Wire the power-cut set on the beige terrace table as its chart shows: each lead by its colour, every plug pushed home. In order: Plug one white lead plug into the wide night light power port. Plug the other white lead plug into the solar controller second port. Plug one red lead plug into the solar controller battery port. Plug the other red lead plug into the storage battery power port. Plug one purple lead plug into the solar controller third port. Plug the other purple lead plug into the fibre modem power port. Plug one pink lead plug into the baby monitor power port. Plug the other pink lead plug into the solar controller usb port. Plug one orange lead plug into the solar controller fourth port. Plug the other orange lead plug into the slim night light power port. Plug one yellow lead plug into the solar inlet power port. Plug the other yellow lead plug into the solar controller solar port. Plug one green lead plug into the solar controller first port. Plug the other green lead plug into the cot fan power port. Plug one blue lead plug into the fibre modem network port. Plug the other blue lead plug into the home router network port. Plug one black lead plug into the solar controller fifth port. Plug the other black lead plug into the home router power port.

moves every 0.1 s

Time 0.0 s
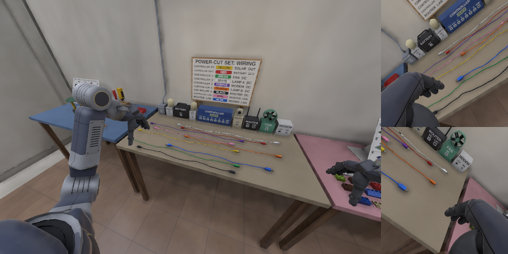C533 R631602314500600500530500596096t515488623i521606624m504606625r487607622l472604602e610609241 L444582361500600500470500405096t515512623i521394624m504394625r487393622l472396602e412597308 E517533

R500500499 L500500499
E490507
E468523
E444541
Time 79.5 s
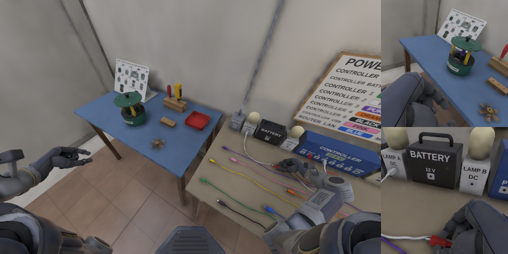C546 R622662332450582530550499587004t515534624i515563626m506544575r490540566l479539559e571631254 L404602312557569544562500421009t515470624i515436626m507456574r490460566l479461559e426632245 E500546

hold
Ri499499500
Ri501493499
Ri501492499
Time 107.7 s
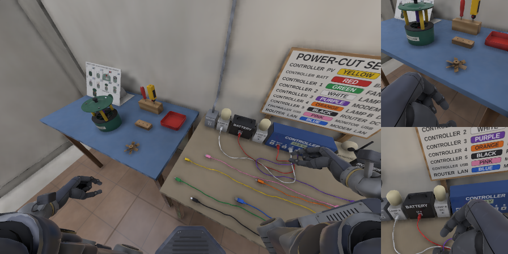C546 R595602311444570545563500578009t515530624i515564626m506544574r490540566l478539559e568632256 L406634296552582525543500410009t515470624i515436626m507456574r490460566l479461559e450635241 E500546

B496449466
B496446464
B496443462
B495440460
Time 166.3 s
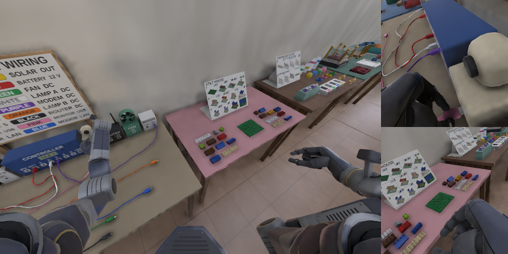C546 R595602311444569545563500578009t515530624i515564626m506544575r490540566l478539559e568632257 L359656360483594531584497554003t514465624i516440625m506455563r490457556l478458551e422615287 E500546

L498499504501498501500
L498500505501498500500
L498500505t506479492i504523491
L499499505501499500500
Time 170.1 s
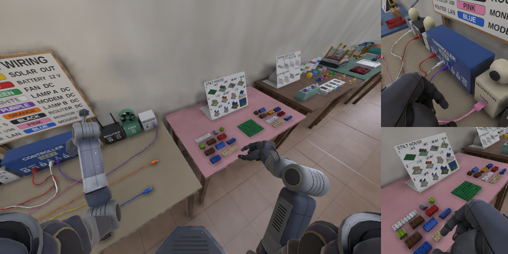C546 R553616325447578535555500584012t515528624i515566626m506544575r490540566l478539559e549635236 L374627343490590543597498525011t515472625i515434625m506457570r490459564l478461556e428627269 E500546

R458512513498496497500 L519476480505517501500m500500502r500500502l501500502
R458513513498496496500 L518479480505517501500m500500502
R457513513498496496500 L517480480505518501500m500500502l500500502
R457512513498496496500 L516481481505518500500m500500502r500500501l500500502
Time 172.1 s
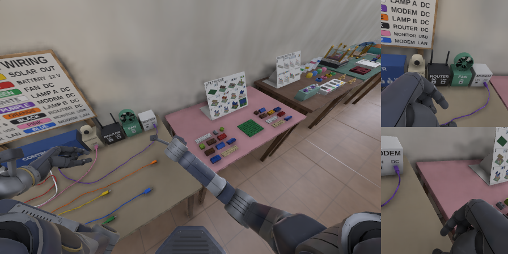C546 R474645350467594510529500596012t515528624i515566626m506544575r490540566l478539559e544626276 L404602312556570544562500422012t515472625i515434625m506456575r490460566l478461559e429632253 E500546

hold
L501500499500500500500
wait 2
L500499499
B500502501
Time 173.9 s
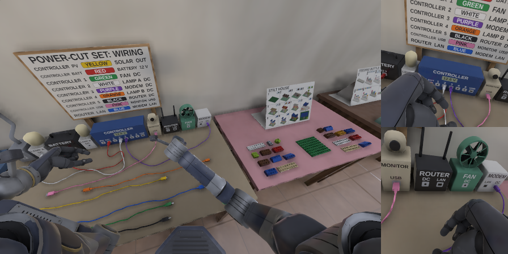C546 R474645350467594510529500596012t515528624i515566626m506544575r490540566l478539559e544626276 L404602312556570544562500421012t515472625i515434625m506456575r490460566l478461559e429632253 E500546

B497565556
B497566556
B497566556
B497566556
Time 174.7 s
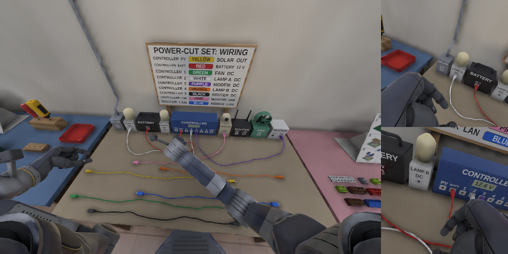C546 R474645350467594510529500596012t515528624i515566626m506544575r490540566l478539559e544626276 L404602312557570544562500421012t515472625i515434625m506456575r490460566l478461559e429632253 E500546

B499550542
B499545538
B499539533
B500532528
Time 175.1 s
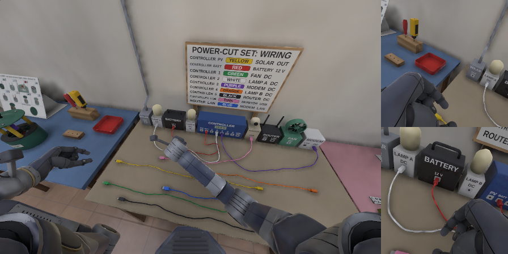C546 R474646350467594510529500596012t515528624i515566626m506544575r490540566l478539559e542626277 L404602312557570544562500421012t515472625i515434625m506456575r490460566l478461559e427632252 E500546

B500526522
B500519516
B500512510
B500505505
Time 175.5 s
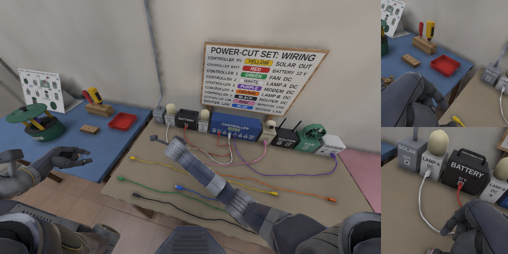C546 R475645350467594510529500596012t515528624i515566626m506544575r490540566l478539559e545626276 L405602312557569544562500421012t515472625i515434625m506456575r490460566l478461559e430632253 E500546

hold
hold
hold
hold
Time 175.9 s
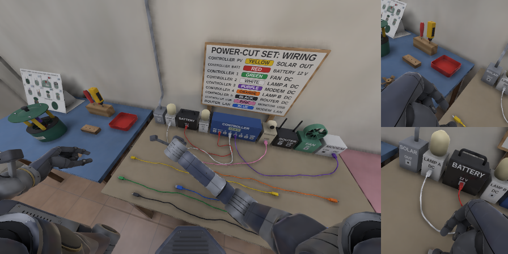C546 R474645350467594510529500596012t515528624i515566626m506544575r490540566l478539559e543626276 L404602312556570544562500421012t515472625i515434625m506456575r490460566l478461559e429632253 E500546

R512501496500498500500
R526503492500496500500
R532504490500495500500
R530505490500495500500
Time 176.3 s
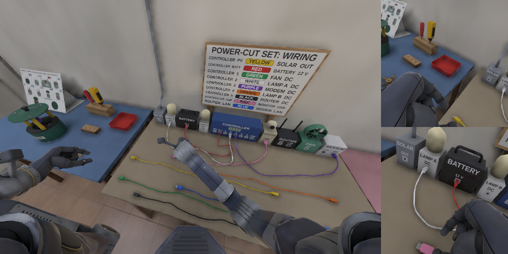C546 R483647348467594508525500597012t515528624i515566626m506544575r490540566l478539559e549629270 L404602312556570544562500421012t515472625i515434625m506456575r490460566l478461559e429632253 E500546

R522508493500496500500
R513511496500497500500
R506508498
hold
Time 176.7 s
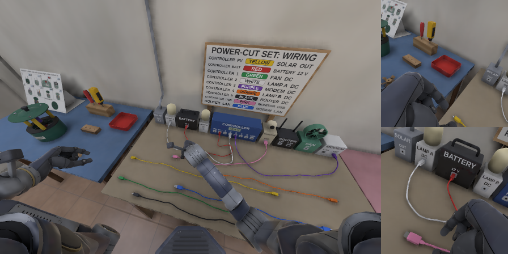C546 R489650346466594507520500598012t515528624i515566626m506544575r490540566l478539559e552632263 L404602312556570544562500421012t515472625i515434625m506456575r490460566l478461559e429632253 E500546

hold
hold
R492505502
R485512505500502500500
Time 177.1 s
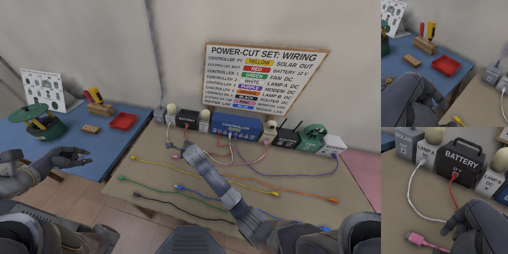C546 R487652347466594507520500598012t515528624i515566626m506544575r490540566l478539559e552632264 L404602312556570544562500421012t515472625i515434625m506456575r490460566l478461559e429632253 E500546

R481517507500503500500
R480518508501503500500
R485518505
R491516502
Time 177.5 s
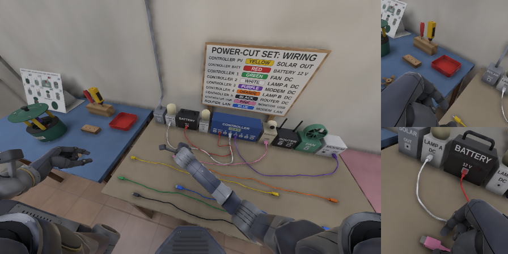C546 R480660350467594508524500597012t515528624i515566626m506544575r490540566l478539559e549630268 L404602312556570544562500421012t515472625i515434625m506456575r490460566l478461559e429632253 E500546

R496513500500500500500
R499509500
hold
R501501499
hold
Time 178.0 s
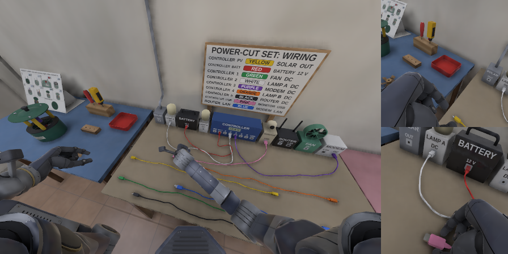C546 R479663350467594508524500597012t515528624i515566625m506544575r490540566l478539559e548630268 L404602312556570544562500421012t515472625i515434625m506456575r490460566l478461559e429632253 E500546

hold
R500501499t499505500i500495500
hold
Ri500494500
Rt500505500i501494500
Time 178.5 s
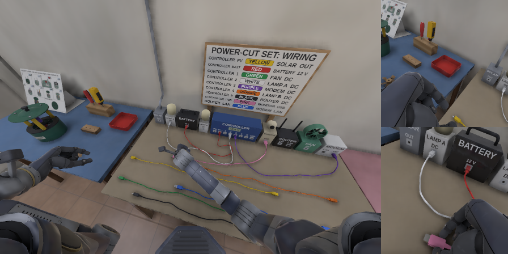C546 R479663350467594508524500597007t515531625i515561626m506544575r490540566l478539559e548630268 L404602312556570544562500421012t515472625i515434625m506456575r490460566l478461559e429632253 E500546

Rt500505500i501496500
R501502500t500505498i501495498m500500499
Rt501513496i502488495m500500497r500501498l501500498
Rt502520492i503482492r500500497
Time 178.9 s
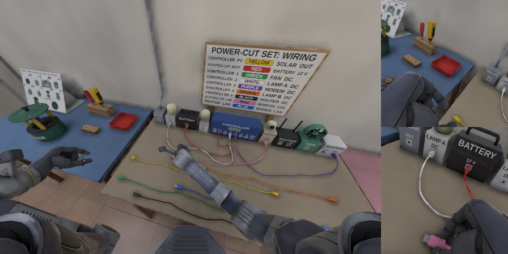C546 R479663350467594508524500597005t516531624i516558625m506544573r490540565l479539558e548630268 L404602312556570544562500421012t515472625i515434625m506456575r490460566l478461559e429632253 E500546

Rt502521493i503482493m500500497l501501497
Rm500500497r500500497
Rt501520493m500500497r500500497l501500498
R501498499m500500497r500500497l500500498
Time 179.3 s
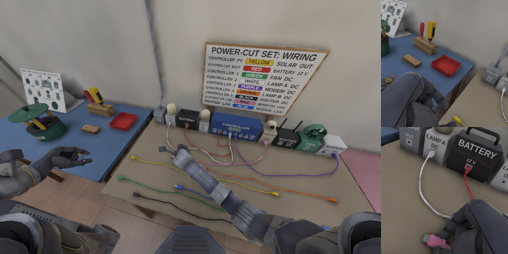C546 R479663350467594508524500597004t516532624i516558625m506544569r490540561l479540556e548630268 L404602312556570544562500421012t515472625i515434625m506456575r490460566l478461559e429632253 E500546

R503492499m500500497r500500497l500500498
R506484500t502517495i502484494m500500497l500500498
R510478499t502510497i501490497m500500497r500501497l500501498
R519473498500503500500t502508498i501492498m500500497l500501498
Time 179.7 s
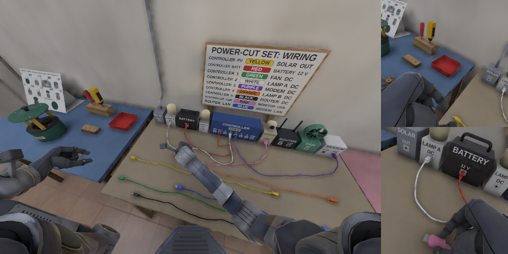C546 R482656350467594508524500597005t516532624i516559625m506544566r491541558l479540553e549630268 L404602312556570544562500421012t515472625i515434625m506456575r490460566l478461559e429632253 E500546

R530469498500508500500m500500497l500501498
R539469499500511500500t501510498i502490497r499501499
R545472499500513500500t501512497i502488496m500501498l500501499
R549476499500514500500t501514496i502486495r499501499
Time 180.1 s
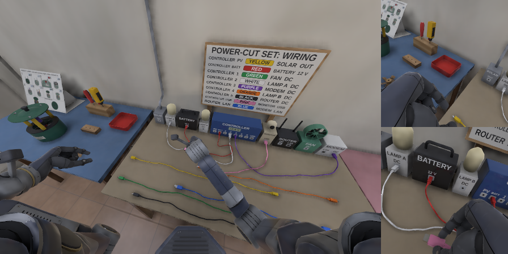C546 R500643349469594514540500591005t516532624i516559626m507545563r490541557l478541551e551631265 L404602312556570544562500421012t515472625i515434625m506456575r490460566l478461559e429632253 E500546

R551480499500515500500t501516495i502484494r500501499
R553483500500516500500t501518494i502483493r500502499
R554486500500517500500t502520493i503481492e508501495
R554489500500517500500
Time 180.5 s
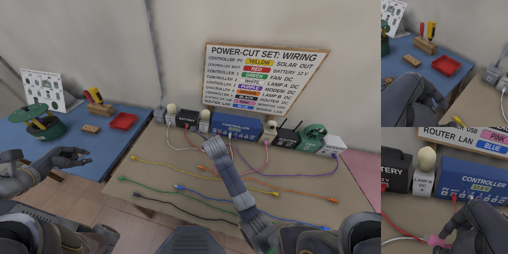C546 R523636350472594522561500579005t516532624i516558625m507545563r490543556l478542551e554632261 L404602312556570544562500421012t515472625i515434625m506456575r490460566l478461559e429632253 E500546

R554491501500517500500
R553493501500518500500
R553495502500519500500t501514495i502487495
R552498502500519500500t500508497i501492497
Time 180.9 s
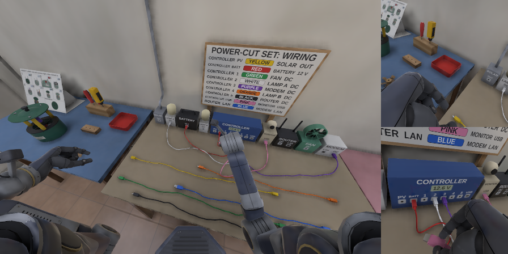C546 R546634351479593528581500559005t516532624i516559625m507545563r490543556l478542551e556633260 L404602312556570544562500421012t515472625i515434625m506456575r490460566l478461559e429632253 E500546

R550499503500519500500
R548501503500519500500
R545503504500519499500
R542504504500519499500
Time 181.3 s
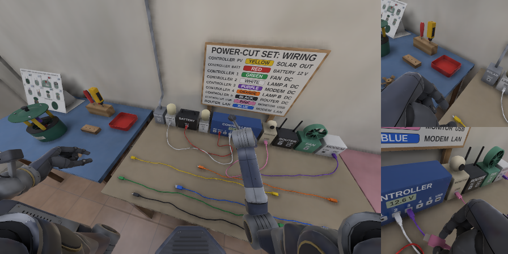C546 R567635353488594533594500534005t516532624i516559625m507545563r490543556l478542551e557632262 L404602312556570544562500421012t515472625i515434625m506456575r490460566l478461559e429632253 E500546

R540505504500519500500
R538507505500519500500
R535509506501519500500
R532511507501519500500
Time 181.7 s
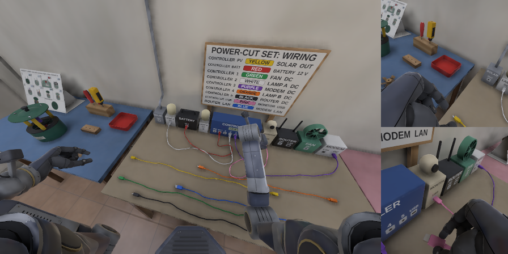C546 R584638355497593536600501506005t516532624i516559625m507545563r490543556l478542551e558630267 L404602312556570544562500421012t515472625i515434625m506456575r490460566l478461559e429632253 E500546

R529513507500519500500
R526514508500519499500t501510497
R522517510501519499500t500509498
R516519511501517500500t501511497i502490497
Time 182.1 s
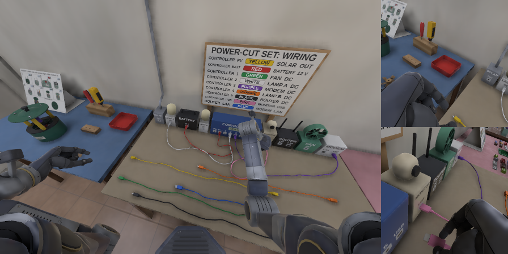C546 R595646360508593535597501477005t516532624i516559625m507545563r490543556l478542551e559627274 L404602312556570544562500421012t515472625i515434625m506456575r490460566l478461559e429632253 E500546

R510519511500513500500t501510497i502491497
R505519510500509500500t501512497i502489497e503493513
R500518510t501510497i501490497
R498514509t501508498i501491497
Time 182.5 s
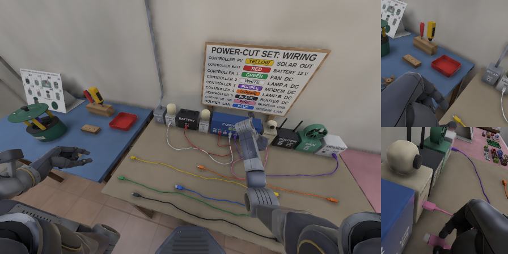C546 R596654365511593534594501467005t516532624i516560626m507545562r490543556l478542551e560624279 L404602312556570544562500421012t515472625i515434625m506456575r490460566l478461559e429632253 E500546

R496510507
R497506504
R498503501t500509498
hold
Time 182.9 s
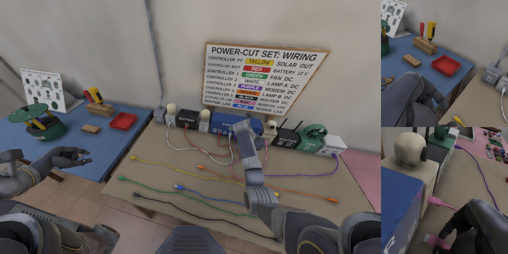C546 R595656366511593534594501467005t516532624i516559625m507545562r490543556l478542551e560623281 L404602312556570544562500421012t515472625i515434625m506456575r490460566l478461559e429632253 E500546

hold
hold
R502499503500499500500
R503498507
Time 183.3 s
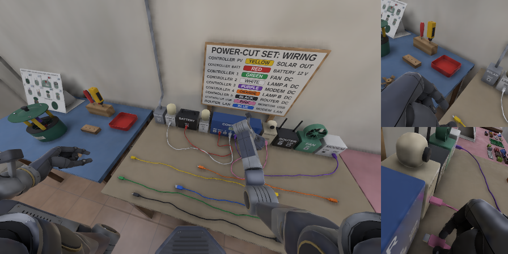C546 R596656368511593535595501468005t516532624i516559625m507545562r490543556l478542551e560623281 L404602312556570544562500421012t515472625i515434625m506456575r490460566l478461559e429632253 E500546

R503498508499498500500
R502499508
R502499507500499500500
R502499505
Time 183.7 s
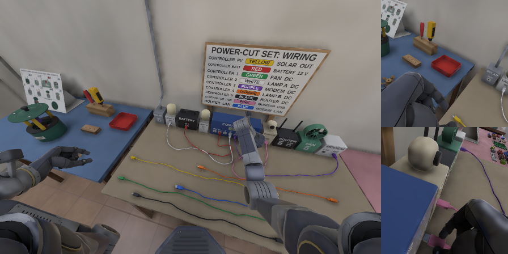C546 R597656371510594534595501469005t516532624i516559625m507545562r490543556l478542551e561621284 L404602312556570544562500421012t515472625i515434625m506456575r490460566l478461559e429632253 E500546

R502499503
R501499503
hold
Rt502510497
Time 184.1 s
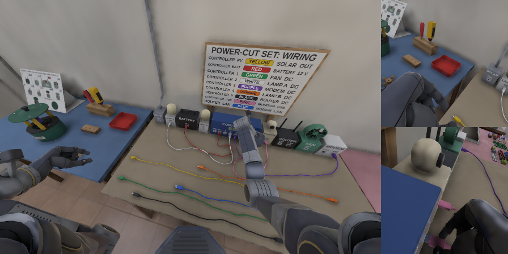C546 R597656372510594534595501469005t515532624i516559625m507545562r490543556l478542551e561620286 L404602312556570544562500421012t515472625i515434625m506456575r490460566l478461559e429632253 E500546

Rt503512496i502489496
Rt503514496i502487496
Rt503518494i503482493
R501500501t503522492i503478491
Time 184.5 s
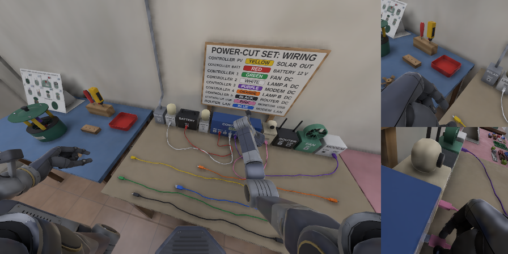C546 R597656372510594534595501469004t515533624i516559625m507545562r490543556l478542551e561620286 L404602312556570544562500421012t515472625i515434625m506456575r490460566l478461559e429632253 E500546

Rt503523491i504477490
Rt504523491
R500499501501501500500
R500499502
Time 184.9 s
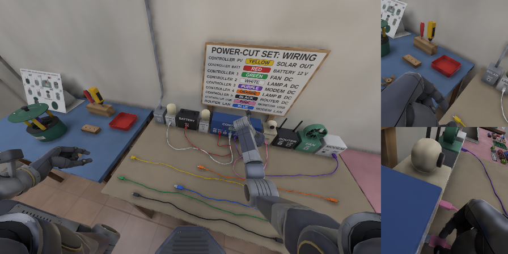C546 R597656373511593534595501469004t515533624i516559625m507545562r490543556l478542551e561620286 L404602312556570544562500421012t515472625i515434625m506456575r490460566l478461559e429632253 E500546

hold
R501499502500501500500
R501499503
R501500504500501500500
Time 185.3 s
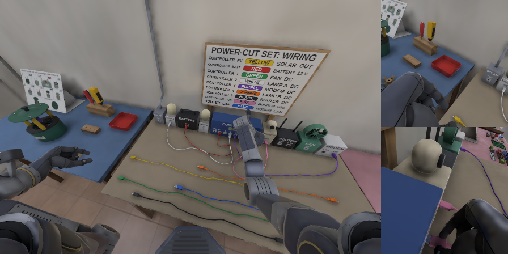C546 R597656373511594533595501467004t514533624i516559625m507545562r490543556l478542551e561619287 L404602312556570544562500421012t515472625i515434625m506456575r490460566l478461559e429632253 E500546

R501500505500502500500
R501499505501502500500
R500499505501501500500
R500500505501501500500t508522492
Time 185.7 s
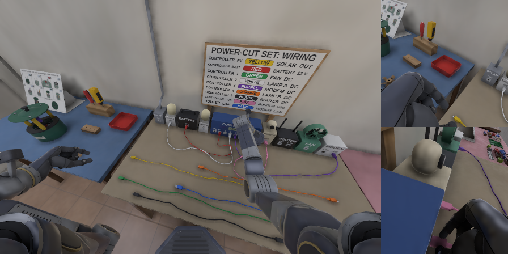C546 R597656374512594533594501465003t512534623i516559625m507545562r490543556l478542551e561618289 L404602312556570544562500421012t515472625i515434625m506456575r490460566l478461559e429632253 E500546

R500500506
hold
hold
hold
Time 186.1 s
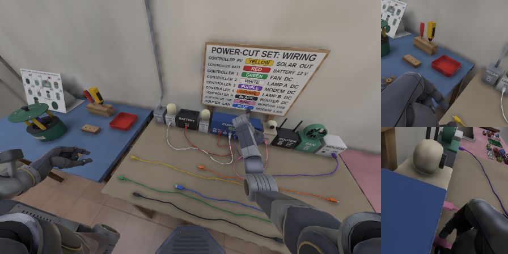C546 R597656375512594533593501464004t513534624i516559625m507545562r490543556l478542551e561617290 L404602312556570544562500421012t515472625i515434625m506456575r490460566l478461559e429632253 E500546

hold
hold
R501500503501501500500
R501500504
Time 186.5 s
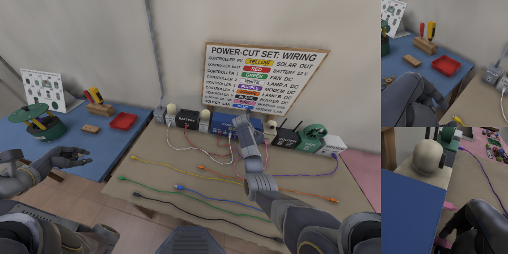C546 R597656375512594533593501463004t513534624i516559625m507545562r490543556l478542551e561617290 L404602312556570544562500421012t515472625i515434625m506456575r490460566l478461559e429632253 E500546

hold
R501499504t508522491
hold
hold
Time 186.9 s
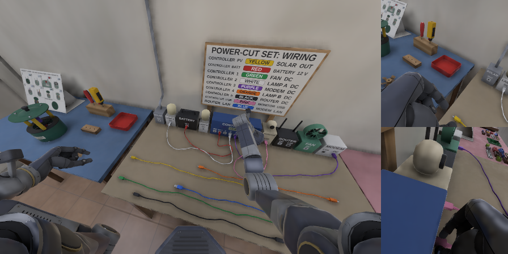C546 R597656375512594533593501463004t514534623i516559625m507545562r490543556l478542551e561617291 L404602312556570544562500421012t515472625i515434625m506456575r490460566l478461559e429632253 E500546

hold
R501500501500498500500t509520493i504479492
R501500499500496500500t509519493i504481492
R501499497501495499500t508518494i503481493
R501499496501496499500t506517494
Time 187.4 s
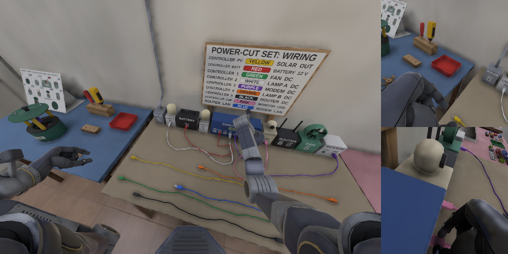C546 R597656374511594533594501467004t517533624i519559626m507545562r490543556l478542551e561618288 L404602312556570544562500421012t515472625i515434625m506456575r490460566l478461559e429632253 E500546

Ri500482493
R501499498500499500500t503517494
hold
Ri503485494
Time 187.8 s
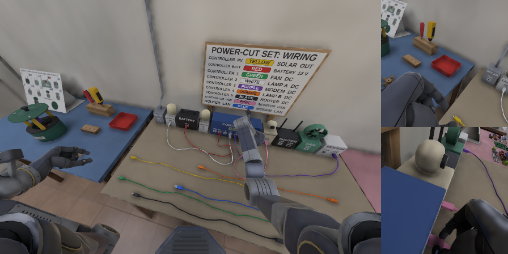C546 R597656373510593534595500470005t518532624i516558625m507545562r490543556l478542551e561619286 L404602312556570544562500421012t515472625i515434625m506456575r490460566l478461559e429632253 E500546

Rt503513496i502488496 L502500499t500498500i500502500
Rt501504499i501496499 L512504502t500495499i501504499m500500499r500500499
R501498497t500499500i499501500 L523508505500501501500t500499500i500502500m499500500r500501500
R500488492t500498500i499502500 L534511508499502501500t500495499i500504499m500500499r500500499
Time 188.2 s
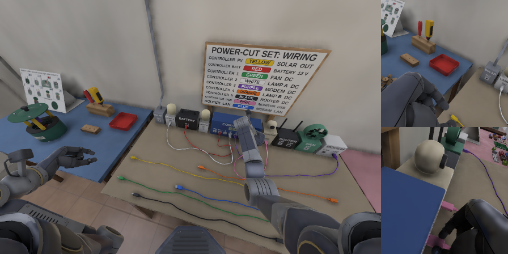C546 R597655373510594534595500470007t518530624i516559626m507545562r490543556l478542551e561619286 L409604314556570544561500421007t515469624i516437625m506456574r490460566l478461559e434633251 E500546

R499476486t500498500i499503500 L542514511499503501500t499501500i499499501m500500501r500500501
R498466479501498500500t499497500i499506500m500500502r500499502l500499501 L546515512500503501500t500501500
R497461472502495500500t498498500m500500504r500497503l501498503 L547515512500503501500
R498460467503490499500i500504500m500499505r500498507l501497504 L547515512499503501500
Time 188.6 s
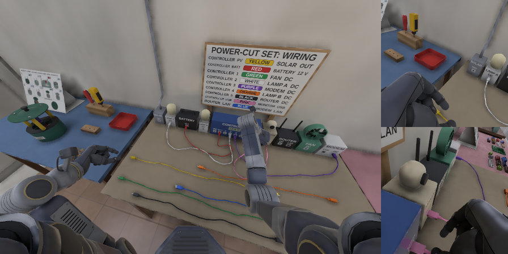C546 R596642365509593536596501473011t517528624i515564625m507545564r490542557l478541552e561623281 L428610319557571540558500418009t515470624i515436626m506456575r490460567l478461559e447635241 E500546

R498462464505486499500m500498508r500500505l501499505 L547515512499503502500m500500499r500500499
R499465464506484499500t499499500m500499505r500500503 L547515513499504502500
R500468465506483499500m500501504r500500502l500499503 L547515513499504501500
R500471467506482500500m500500502r500500502l500500502 L547515513499503501500
